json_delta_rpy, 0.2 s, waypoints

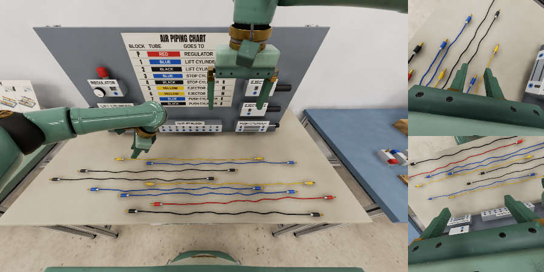R 430 -77 1193, 0 0 -100, 0 100 0, 110. L 469 281 942, -11 58 -81, 95 29 8, 34. Base. Head 0 47. Camera 142 0 1386, 68 0 -73, 0 -100 0

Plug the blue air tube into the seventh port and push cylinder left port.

{"right": {"position": {"x": -0.2, "y": 0.2, "z": 0.0}}, "left": {"position": {"x": 10.0, "y": -5.2, "z": -27.9}, "rotation": {"roll": 2.8, "pitch": 3.0, "yaw": -7.9}}, "base": {"forward": 0.2, "left": 0.0, "turn_left": 0.0}}
